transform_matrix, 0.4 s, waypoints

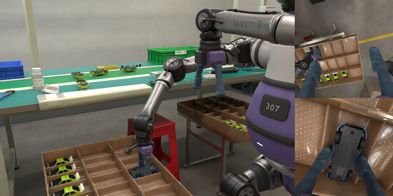R 547 -305 473, 0 1 -100, -4 -100 -1, 55. L 444 -30 876, 0 0 -100, 0 100 0, 100. Camera 963 601 1074, -42 -87 -27, -90 44 -2
right matrix: 0.999 -0.039 -0.004 0.547 -0.039 -0.999 0.007 -0.305 -0.005 -0.006 -1.000 0.473; gripper: 0.055
left matrix: -1.000 -0.001 0.000 0.444 -0.001 1.000 0.000 -0.030 0.000 0.000 -1.000 0.876; gripper: 0.100

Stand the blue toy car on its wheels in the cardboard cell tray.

right matrix: 0.999 -0.038 -0.004 0.547 -0.038 -0.999 0.007 -0.305 -0.005 -0.007 -1.000 0.472; gripper: 0.038
